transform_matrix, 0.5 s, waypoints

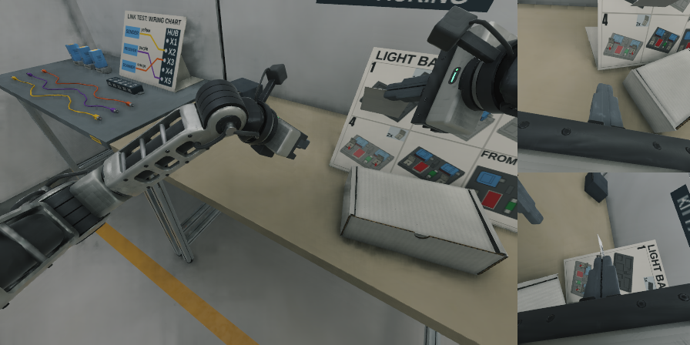R 508 -144 251, 82 36 -45, 54 -20 82, 0. L 512 -9 134, 57 -59 -57, -72 -69 0, 0. Base. Head 10 42. Camera 122 14 392, 73 13 -67, 17 -98 0
right matrix: -0.209 0.536 0.818 0.508 0.911 -0.198 0.362 -0.144 0.356 0.821 -0.447 0.251; gripper: 0.000
left matrix: 0.399 -0.720 0.568 0.512 -0.414 -0.694 -0.588 -0.009 0.818 -0.001 -0.575 0.134; gripper: 0.000
base: 0.000 0.000 0.000
head: 0.174 0.733

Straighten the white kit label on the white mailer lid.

right matrix: -0.208 0.536 0.818 0.508 0.911 -0.197 0.361 -0.143 0.355 0.821 -0.448 0.251
left matrix: 0.398 -0.720 0.569 0.512 -0.414 -0.694 -0.589 -0.008 0.819 -0.001 -0.574 0.134
base: -0.042 0.005 -0.228
